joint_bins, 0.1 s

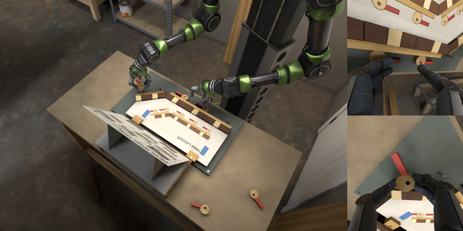R joints 0 -4 94 -15 -52 -157, 502 -240 85, 0 0 -100, -95 30 0, 31, tips 0 -25 145, 12 22 145, -12 23 145. L joints -28 -30 108 56 -37 112, 303 10 93, 16 -32 -93, 44 -83 35, 52, tips 0 35 146, 12 -34 146, -12 -34 146. Torso joints 823. Base. Camera 812 547 1094, -29 -44 -85, -83 56 -1

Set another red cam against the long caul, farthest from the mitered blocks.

128 128 128 128 128 128 32 128 128 128 128 128 128 128 128 128 151 134 127 124 109 123 104 128 128 128 128 128 128 128 128 128 128 128 128 128
